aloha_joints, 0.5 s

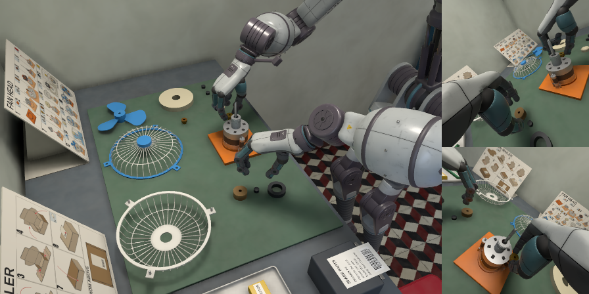R joints 22 36 -26 126 21 -82 33, 553 -171 108, 0 2 -100, 99 14 0, 6, tips 21 39 153, 24 77 155, 9 54 90. L joints 77 54 -98 121 18 -42 64, 582 84 103, 17 -12 -98, -82 53 -21, 44, tips 21 -26 153, 34 -90 154, 9 -90 154. Torso joints 549. Base. Camera 943 701 844, -28 -68 -68, -92 40 -2
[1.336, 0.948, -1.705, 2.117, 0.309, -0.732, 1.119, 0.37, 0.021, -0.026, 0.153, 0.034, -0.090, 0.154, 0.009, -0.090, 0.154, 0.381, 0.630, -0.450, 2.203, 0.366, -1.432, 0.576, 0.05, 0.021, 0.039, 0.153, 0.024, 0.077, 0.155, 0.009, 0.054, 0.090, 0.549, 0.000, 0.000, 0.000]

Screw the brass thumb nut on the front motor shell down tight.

[1.337, 0.948, -1.705, 2.119, 0.308, -0.734, 1.119, 0.37, 0.021, -0.026, 0.153, 0.034, -0.090, 0.154, 0.009, -0.090, 0.154, 0.385, 0.457, -0.482, 2.207, -0.016, -1.742, 0.936, 0.00, 0.024, 0.062, 0.145, 0.027, 0.054, 0.146, 0.009, 0.054, 0.083, 0.549, 0.000, 0.000, 0.000]
